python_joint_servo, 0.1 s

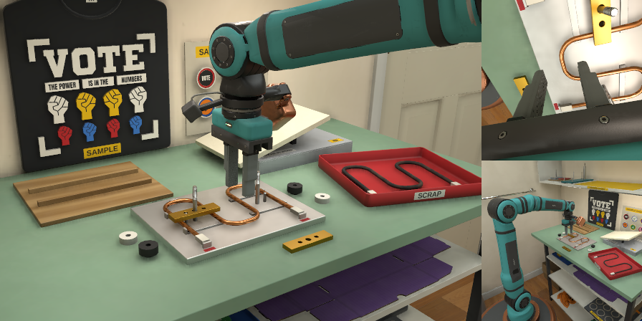R joints -13 -2 107 0 75 102, 615 126 94, 0 0 -100, 100 1 0, 40. Camera -69 590 432, 78 -53 -34, -56 -83 2
arm.servo_j([-0.222, -0.037, 1.866, 0.003, 1.307, 1.786])
arm.gripper.move(0.040)

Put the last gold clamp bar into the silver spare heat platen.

arm.servo_j([-0.160, -0.132, 2.000, 0.000, 1.271, 1.724])
